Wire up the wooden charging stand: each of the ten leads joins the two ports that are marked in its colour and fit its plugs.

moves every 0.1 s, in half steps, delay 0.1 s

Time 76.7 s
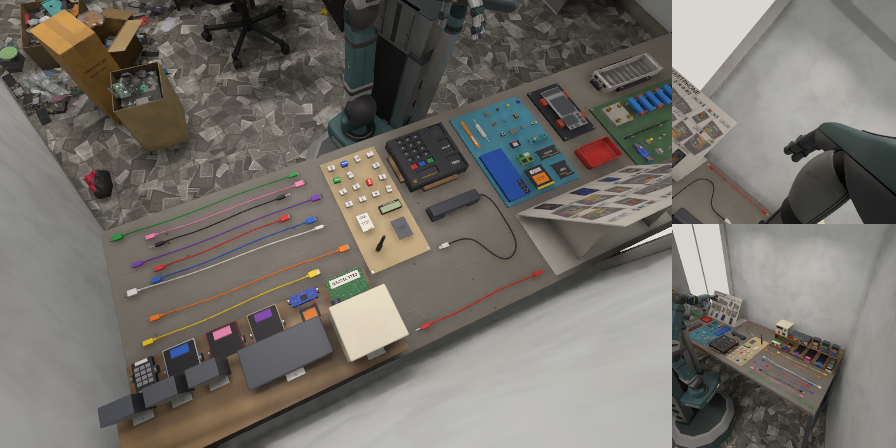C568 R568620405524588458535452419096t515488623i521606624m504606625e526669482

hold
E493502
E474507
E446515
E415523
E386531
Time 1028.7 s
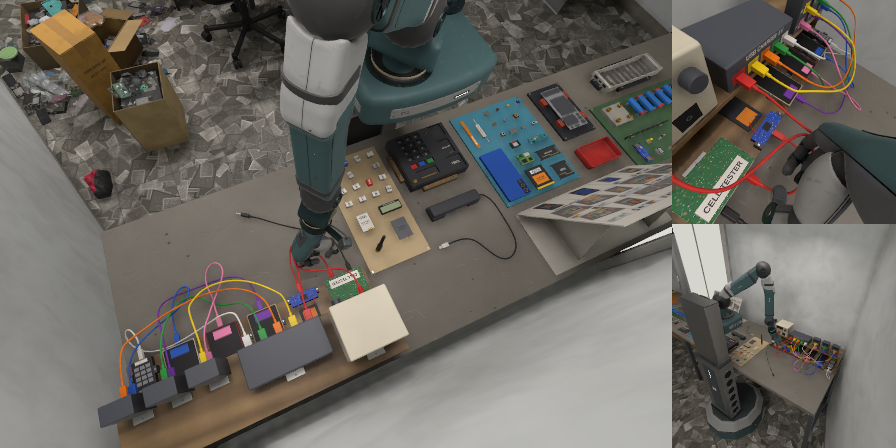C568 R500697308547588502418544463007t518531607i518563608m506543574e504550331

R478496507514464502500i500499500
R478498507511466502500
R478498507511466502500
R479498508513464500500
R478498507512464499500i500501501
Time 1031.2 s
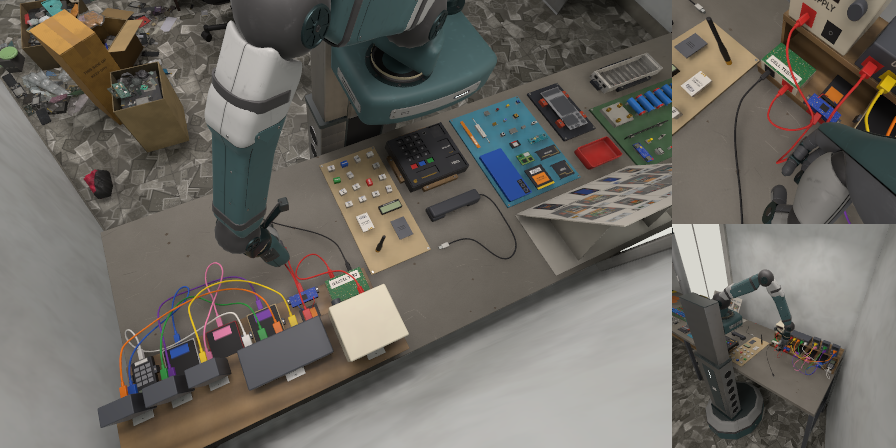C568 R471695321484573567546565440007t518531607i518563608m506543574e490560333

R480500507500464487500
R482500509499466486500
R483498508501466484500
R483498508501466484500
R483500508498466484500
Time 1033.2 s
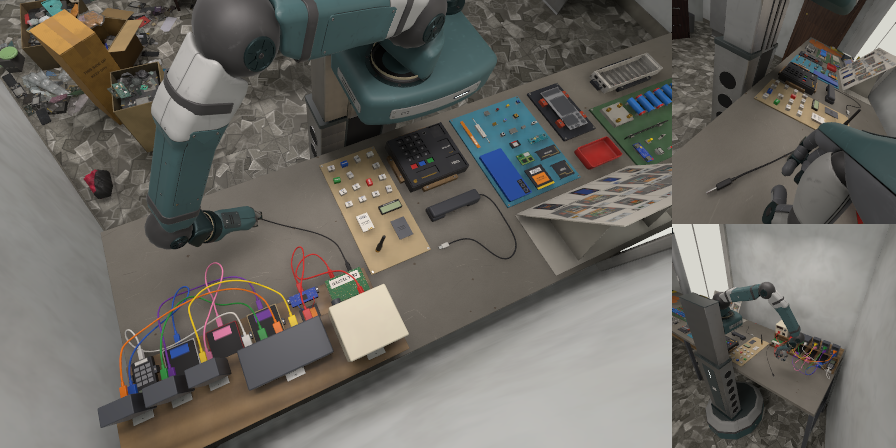C568 R449694329486597519594507534007t518531607i518563608m506543574e475573341

R483498508487476480500
R490500503493484488500
hold
R502500499500500500500
hold
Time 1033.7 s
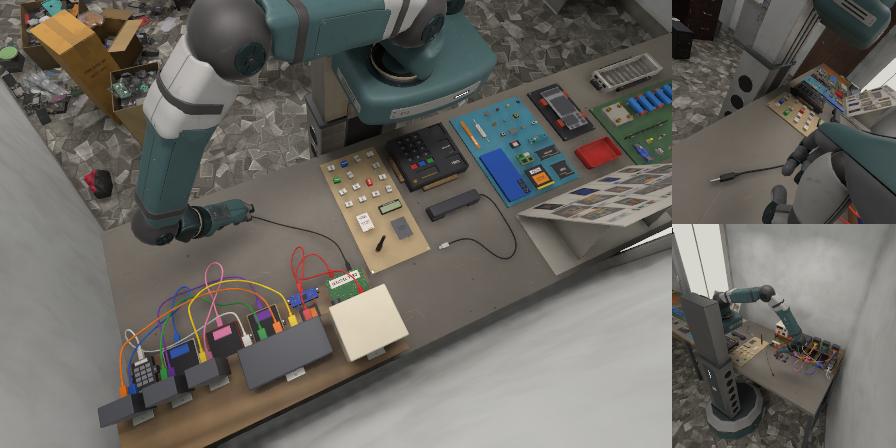C568 R447694330494599512590500544007t518531607i518563608m506543574e473576342

R501502502t499494500i499506499
R502520513500504500500t499490500i499511499
R503542528500506500500t499490500
R504556539500508500500
R508564544500510500500
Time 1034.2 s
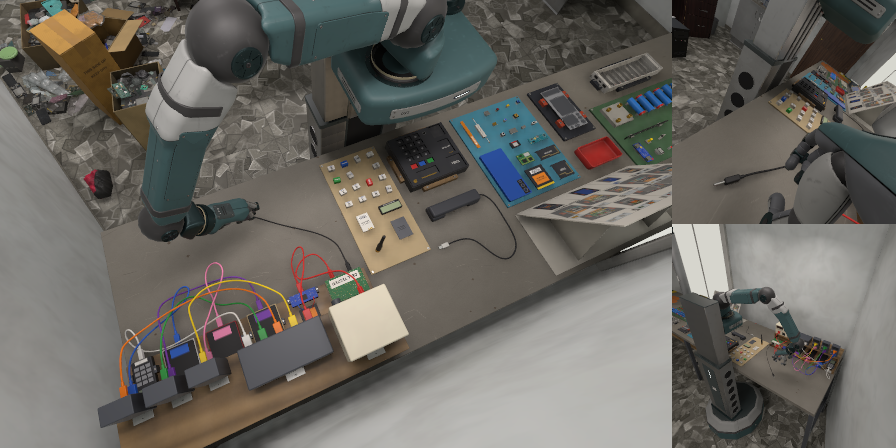C568 R448702335495599513591500541022t517521606i517573607m506543574e470580344

R508566544501510502500
R507564540501510502500
R503558528501508502500
R502550516
R502538509500502500500
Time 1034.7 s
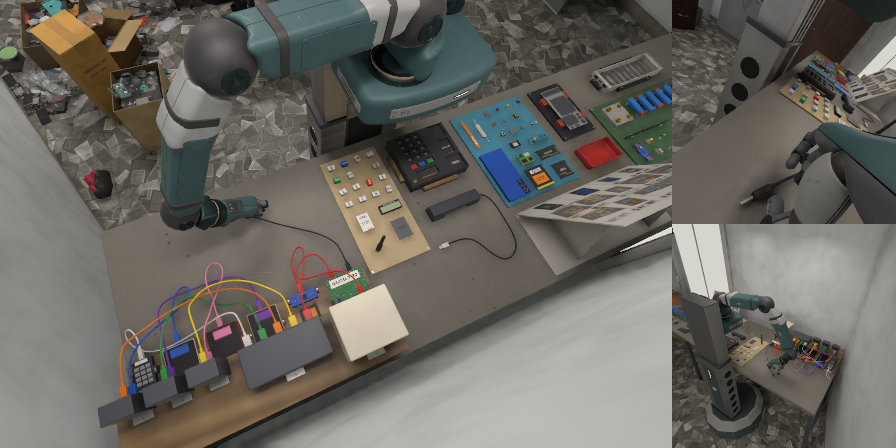C568 R449719344495599514594500533023t517521606i517574607m506543574e465592347

R501526504
R501514502
hold
hold
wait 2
R497500510500502500500t500505500i500495500
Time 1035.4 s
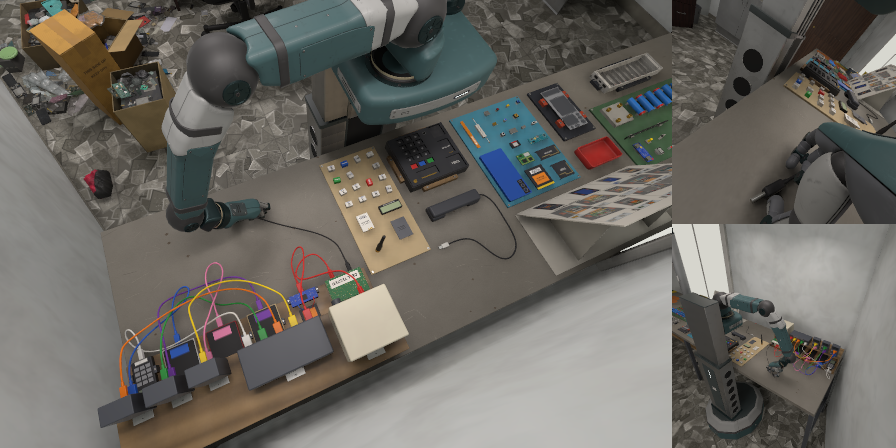C568 R449722345495599514594500533023t517521606i517574607m506543574e465595347

R496500521500506500500
R500500530500508500500
R509498536500508500500i500495500
R517498540500508500500t500502500
R521500542500508500500i500497500
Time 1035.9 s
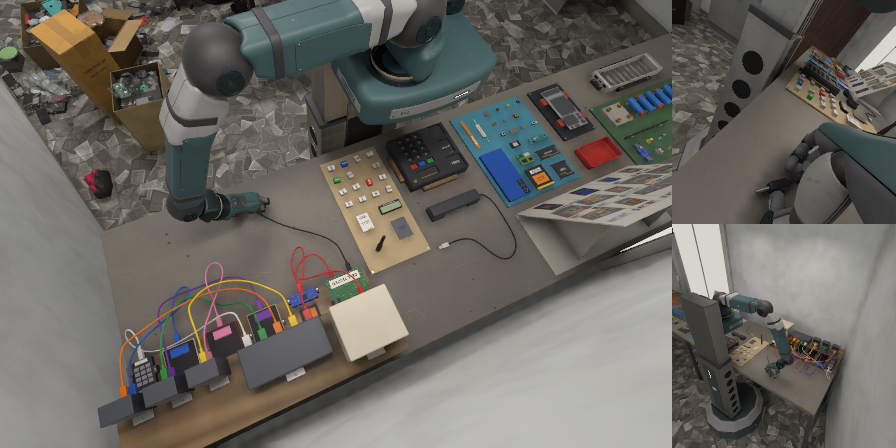C568 R450722352496599514596500528015t517525607i517567607m506543574e462592353

R523500540500508500500t500502500
R524500539500510500500t501502499i501496499m500500499
R527500540500508500500t501501500i500500501m499500500
R528500537500508500500t501504498i501496498m500500499
R527498532502508499500t500500501i500502500m500500501
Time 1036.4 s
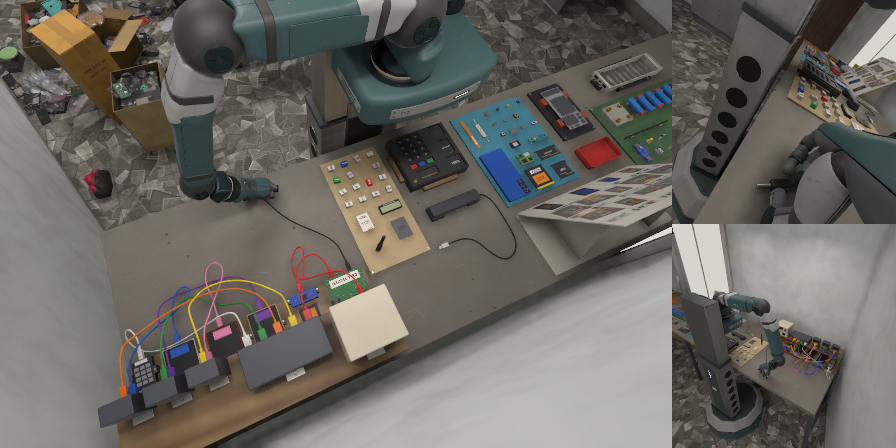C568 R457722363497599514598500520011t518528606i518564608m506543574e460588359

R526500528502506499500
R521500522500504500500
R518500517500504500500t500499500
R510500510
hold
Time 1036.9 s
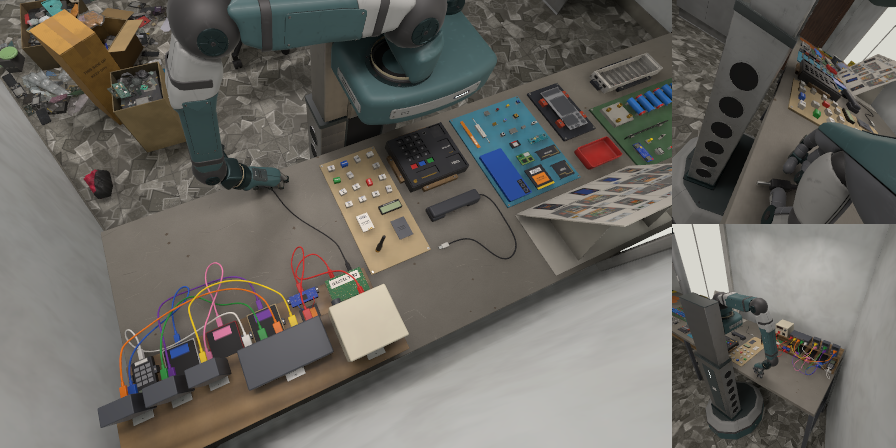C568 R463722370498599514599500515011t517528607i518566607m506543574e459586363

hold
R499500496t500505500i500496501
R496500495
R496500495i500496500
Ri500495500
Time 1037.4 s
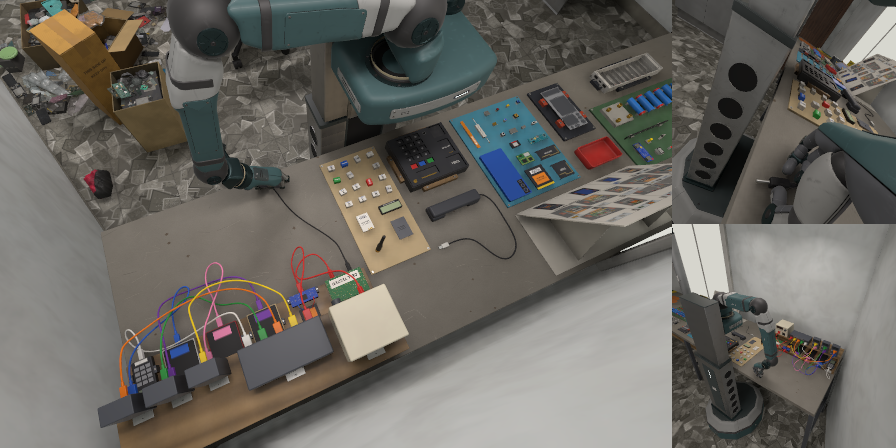C568 R462722369498599515599500515006t518532606i518563608m506543574e459586362

Rt500501500i500495500
Rt500501500i501495500
Rt500500499i500499500
Ri500498499m500500499
R500500500507508500500t501502498i501497498m500500497
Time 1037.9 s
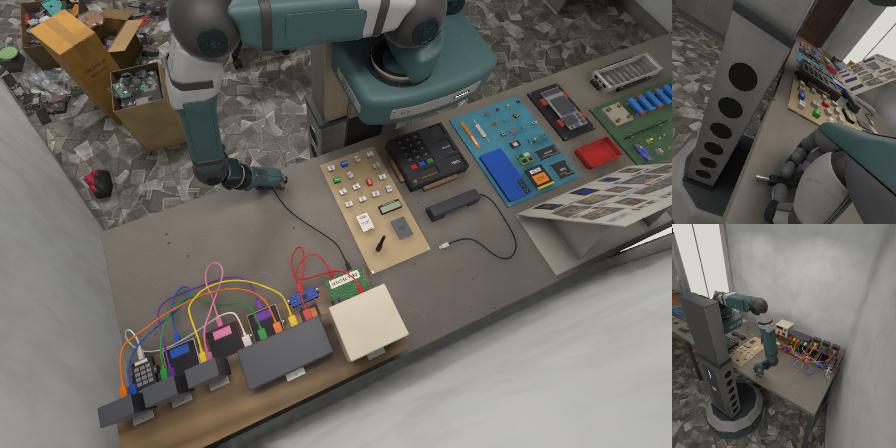C568 R462722369498599515599500515003t517533606i518558608m506543574e459586362

R500500500514516502500
R499500498520522503500t501504499i501496498m500500497
R499500498521524502500m500500497
R500502500522522499500m500500497
R500502500522522499500t500504499i500496499m500500497
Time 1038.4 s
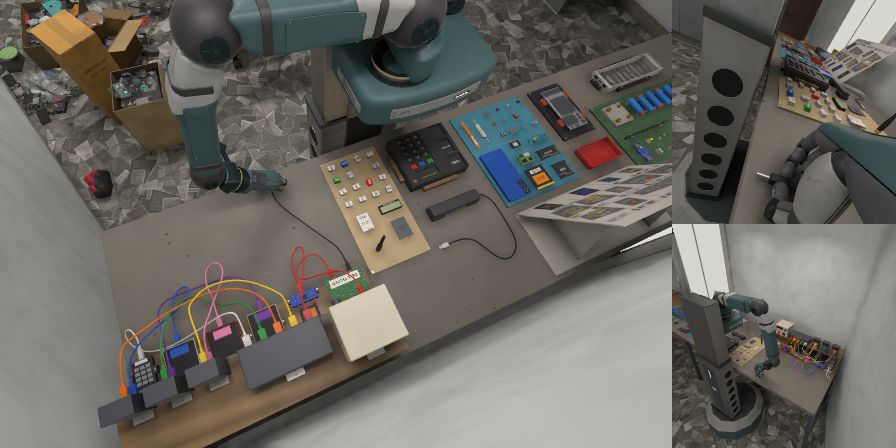C568 R462722369501595530600500498001t518534606i519557607m506543570e459590360

R500500500523522498500m500500497
R500500500523522498500m500500497
R497502500525520496500m500500497
R497502500524518495500
R498500501521516494500m500501497
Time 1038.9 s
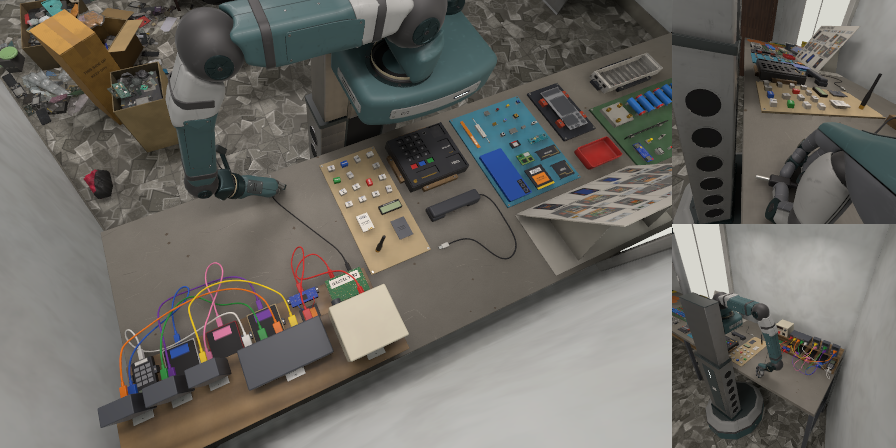C568 R462722370511586549598500478001t517535606i518557608m507544566e459598359

R500500500518512497500
R501502502503502500500
R501500502487492502500
R500498503481486504500
R498498501481486504500
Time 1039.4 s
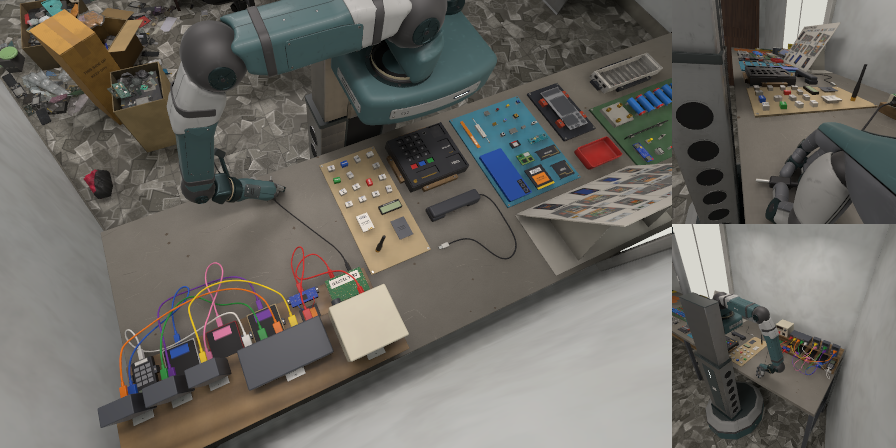C568 R463722370513585552597500476001t517535606i518557608m507544563e459597359

hold
R500500500496498501500
hold
R500500500500500500500
Rt501505498i501495497
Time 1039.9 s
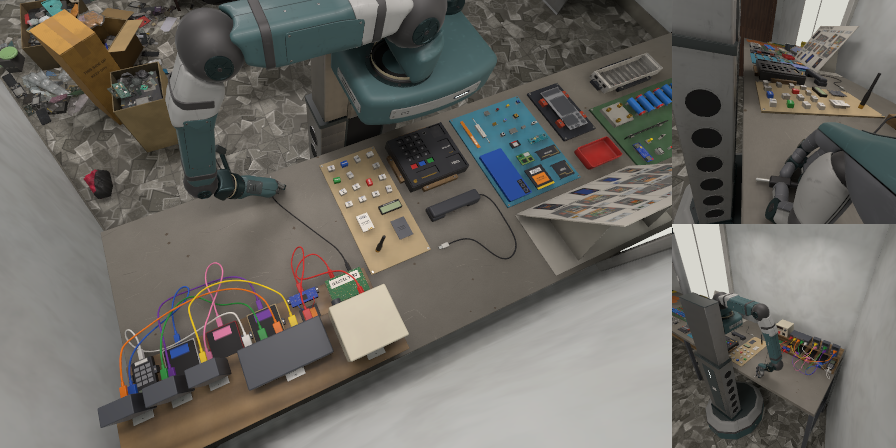C568 R462722370509588546598500482001t517535606i518557608m507544563e459595360

R504500495506502498500t501508496i501492495
R507500490510504497500i502491495
R512500486512502499500t501508496
R515502484509500498500
R514500482500492500500
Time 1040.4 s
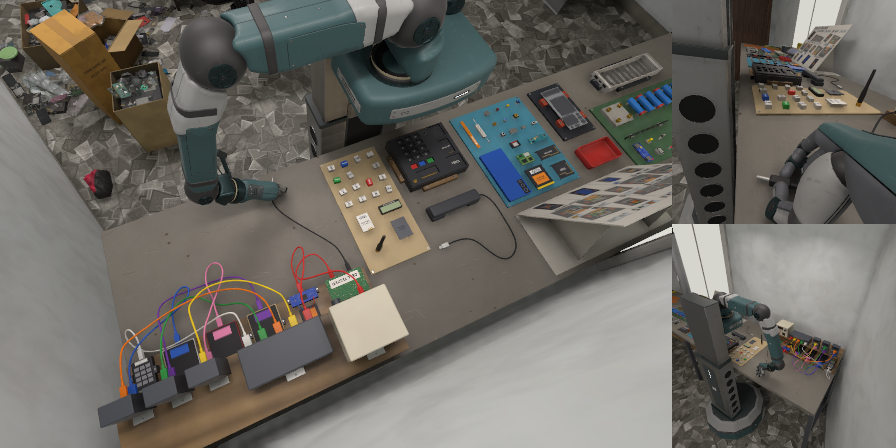C568 R464722368510585552598500480000t518535606i519556608m507544563e461598356

R512500483493486500500
R512498486488486501500
R510498490488488501500
R505500496493492500500
R502500499
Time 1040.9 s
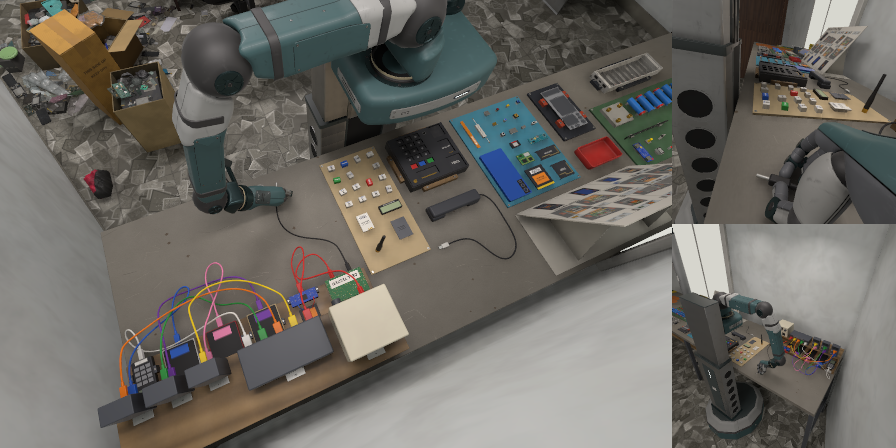C568 R467722364504588547600500491000t518535606i519556608m507544563e463594352

hold
hold
Rt502514492i502487492m500500501
R500496500t503521486i504481486
R502476496504504505500t503522485i504480485
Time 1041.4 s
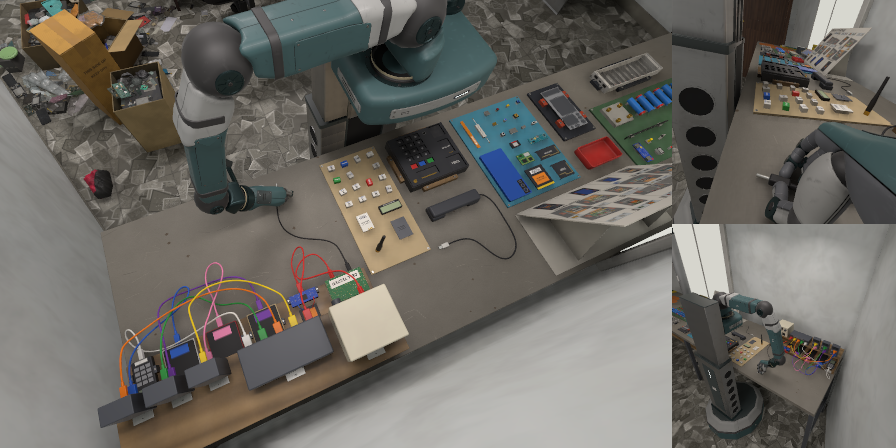C568 R467722363504588547600500492000t518535606i519556608m507544564e463594352

R506456488508508511500i504479485m500501499
R513456480512512519500
R516468475515516524500t502523485
R515480474515520526500
R514488472515522526500
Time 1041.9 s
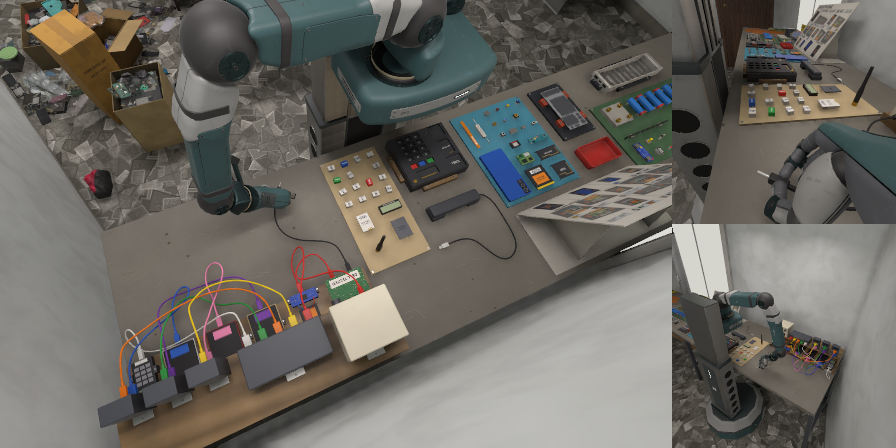C568 R470713358494582557596520481000t519535607i519556608m506545563e468582346

R516490471513522528500
R516488471510522527500
R515488474509524526500
R514490475509526526500
R514490475506526525500
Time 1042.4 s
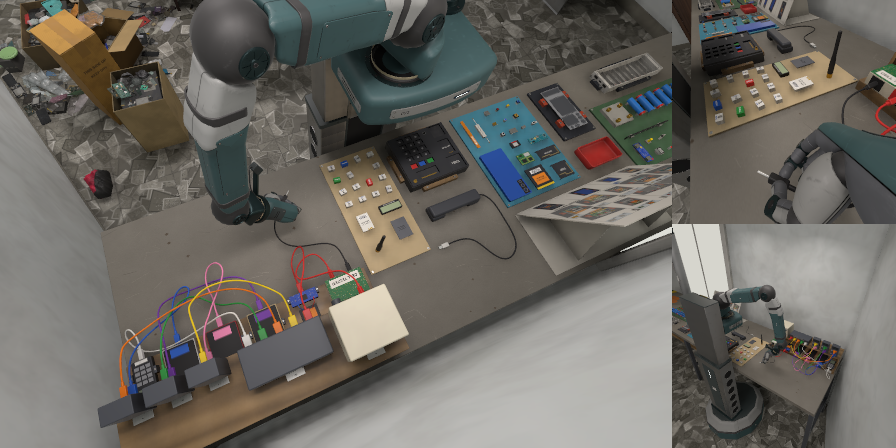C568 R474709350489573567581546464000t519536607i519556609m506545563e475575340

R514490475506528525500
R514488475504528525500
R514488475502528523500
R514490475501530522500
R512490473501530522500
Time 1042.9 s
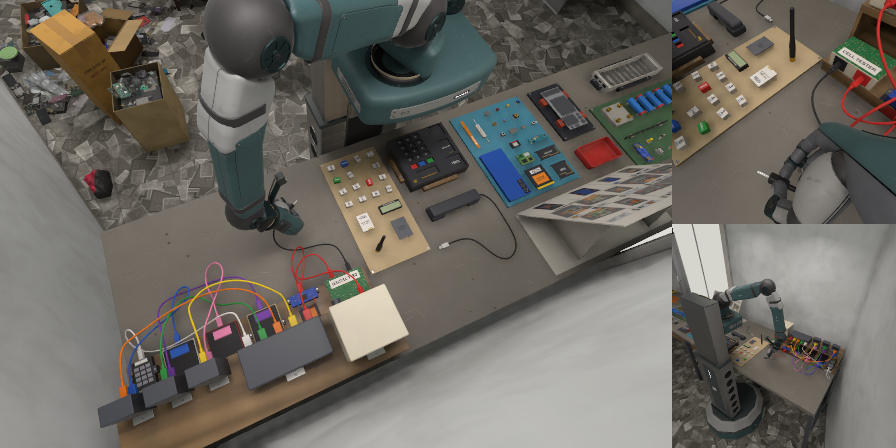C568 R479706343492568573557563447000t519536607i519556609m506545563e482569336

R514488475500532520500
R514488475498532521500
R514490475497532520500
R514490475496532518500
R512490476495532516500
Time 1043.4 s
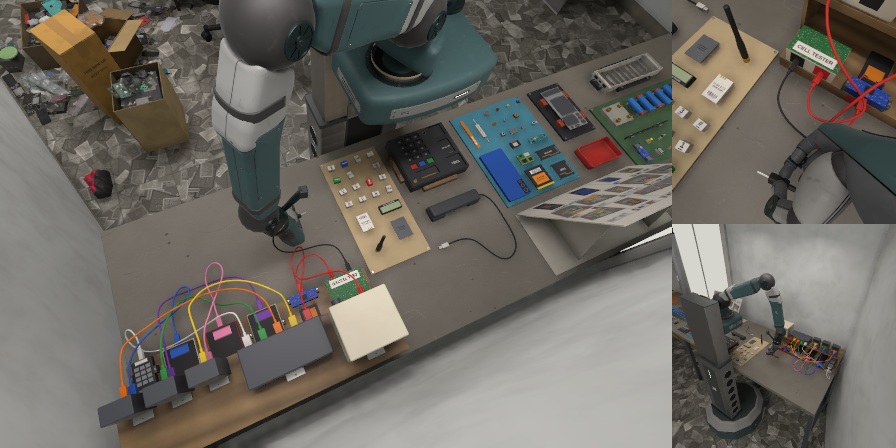C568 R483703336501568573526570434000t519536607i519556609m506545563e488563334

R514488475495534516500
R514488475494534515500
R514490475492534516500
R514490475491534514500
R514488475491534512500t502524484i505478483
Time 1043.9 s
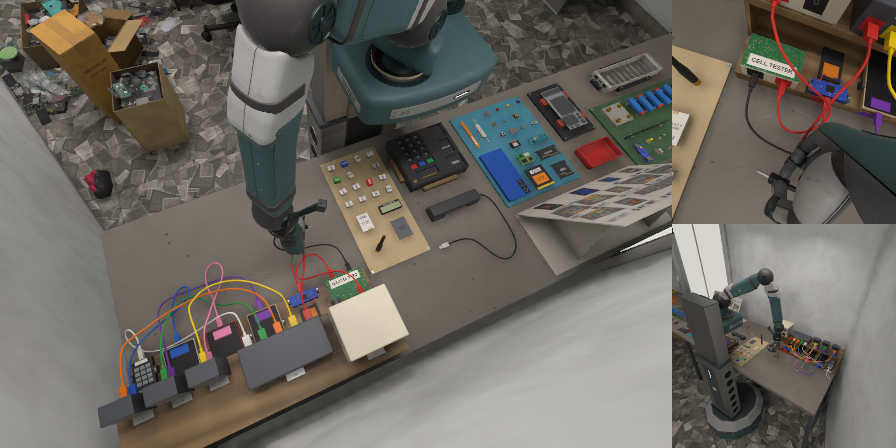C568 R488701328513574566493567426000t519536607i519556609m506545563e493557333

R514488475490534510500
R514490475488534511500
R516490475489534508500
R515488474489534508500
R515490474488534507500
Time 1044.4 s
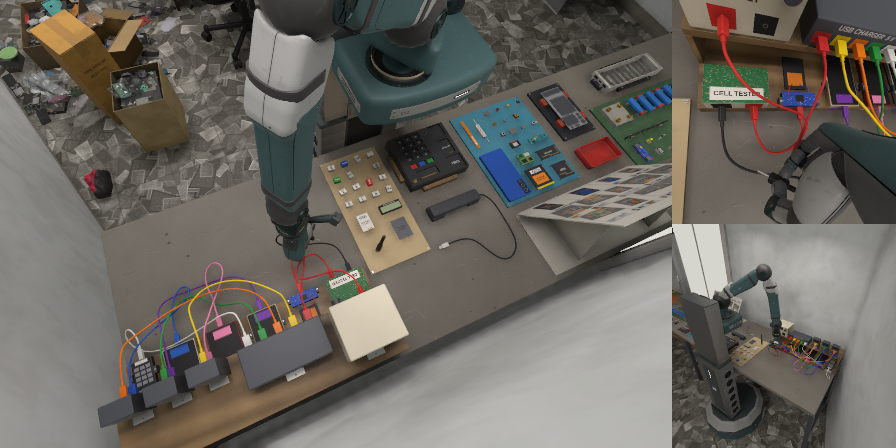C568 R492698321526582552463558427000t520536607i519556609m506545563e498552333

R515490474485534506500
R516490475485534506500
R516490475485534504500
R516490475484534502500
R515488474484534502500
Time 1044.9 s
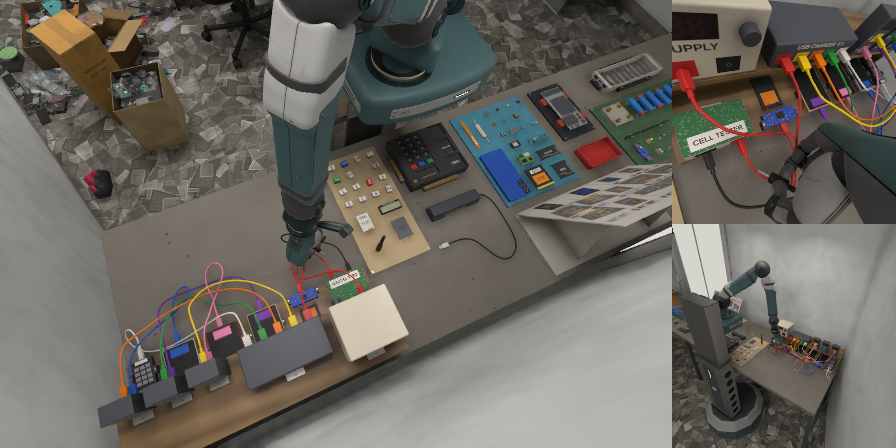C568 R497695313535589530438546436000t520536607i519556609m506545563e503549333

R516490475483534500500
R518490474482532499500
R517490472483532498500
R517490472482532496500
R518492474479532496500
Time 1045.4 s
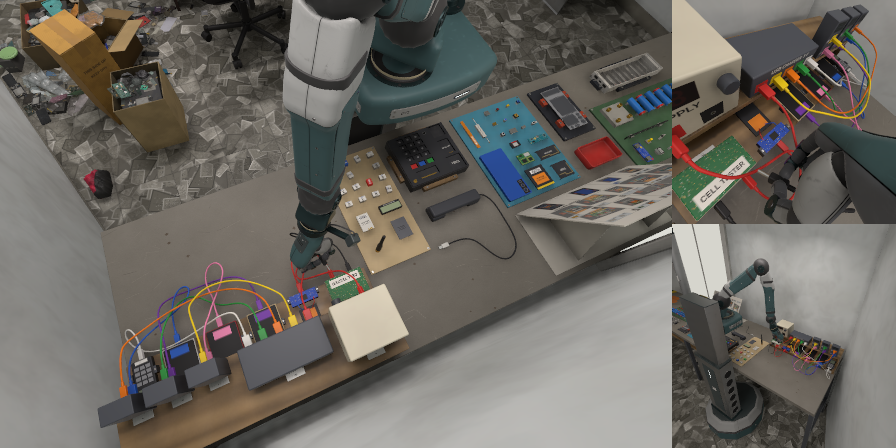C568 R501693304542591503421538452000t520536607i519556609m506545563e507547332

R517494472481532494500
R520496467480530493500
R523500460481524492500
R524508452488510494500
R523512450493498498500
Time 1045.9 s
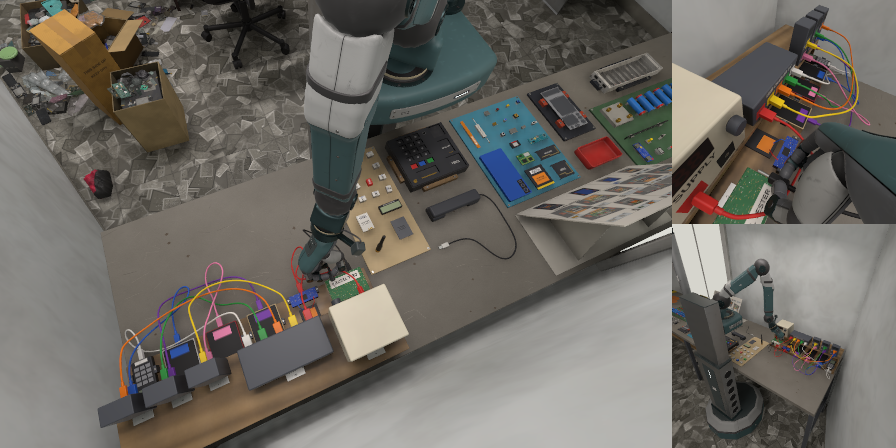C568 R507692294545587478413536465000t520536607i518556609m506545563e512550328

R516508468
hold
hold
hold
hold
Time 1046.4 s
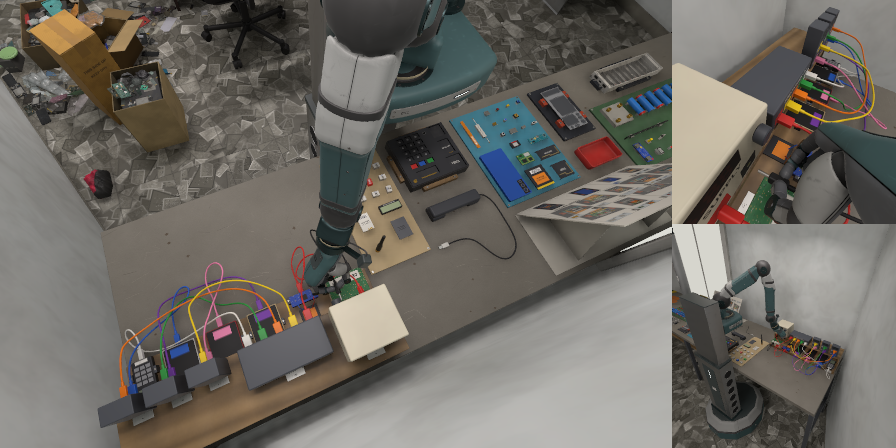C568 R509693290545586478414535463000t520536607i518556609m506545563e513551326

hold
hold
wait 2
R501500494494498502500
R504498489490498503500
R504496489488498504500
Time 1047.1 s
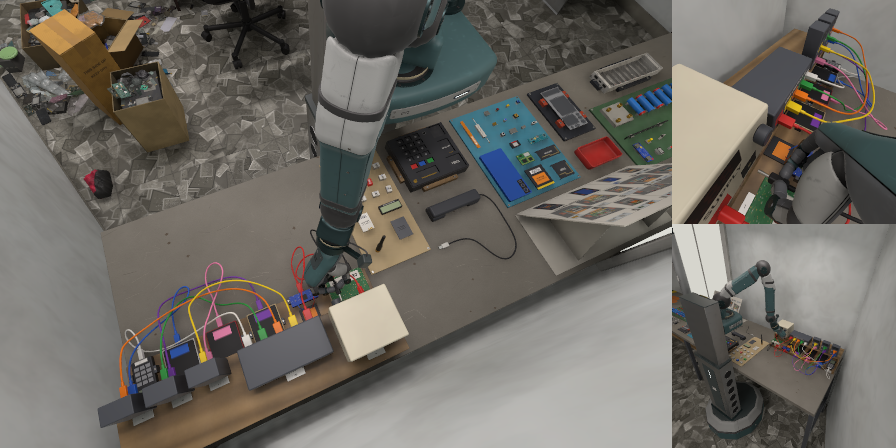C568 R509693289544586476414533461000t520536607i518556609m506545563e513552325

R503496490491498504500
hold
R502500499497500500500
hold
R500500500500500500500
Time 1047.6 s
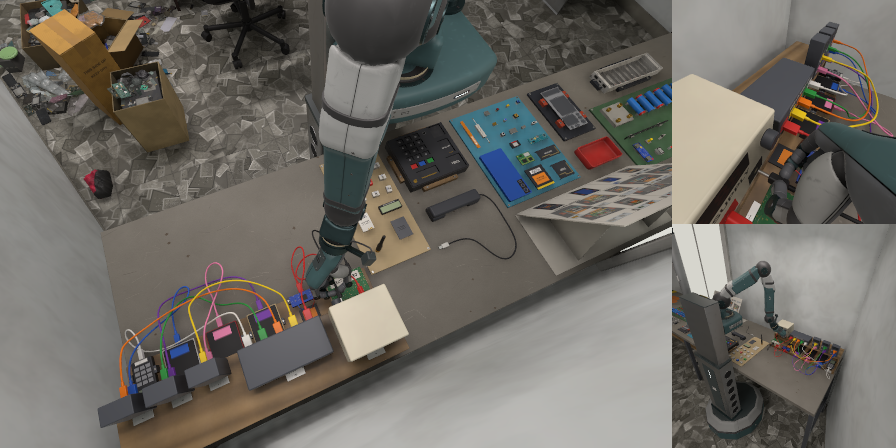C568 R509693287543586471414529459000t520536607i518556609m506545563e514553325

R500500500
R502502499496500501500
R504502499491500502500
R503502498
R502500496
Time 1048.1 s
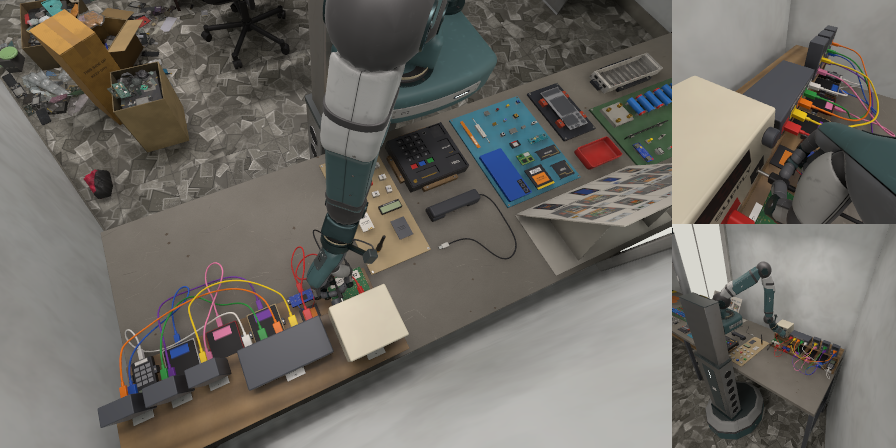C568 R510693287542585468413527458000t520536607i518556609m506545563e514554324

R501500494
R502500496
R502500496
hold
R500500500
